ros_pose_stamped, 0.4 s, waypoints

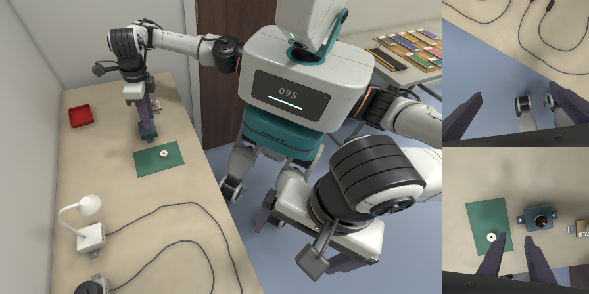R 320 -375 119, 1 1 -100, -83 -56 -1, 36. L 485 151 215, 0 0 -100, 0 -100 0, 128. Base. Camera 658 76 654, -54 -29 -79, -51 86 4
right_pose: {position: {x: 0.3202, y: -0.3750, z: 0.1188}, orientation: {x: -0.884, y: 0.468, z: -0.002, w: 0.005}}
right_gripper: {position: 0.0355}
left_pose: {position: {x: 0.4852, y: 0.1514, z: 0.2151}, orientation: {x: 1.000, y: 0.000, z: 0.000, w: 0.000}}
left_gripper: {position: 0.1280}
base: {forward: 0.0000, left: 0.0000, turn_left: 0.000}

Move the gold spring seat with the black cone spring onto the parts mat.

right_pose: {position: {x: 0.2938, y: -0.4316, z: 0.0890}, orientation: {x: -0.832, y: 0.554, z: -0.002, w: 0.002}}
left_pose: {position: {x: 0.4851, y: 0.1514, z: 0.2153}, orientation: {x: 1.000, y: 0.000, z: 0.000, w: 0.000}}
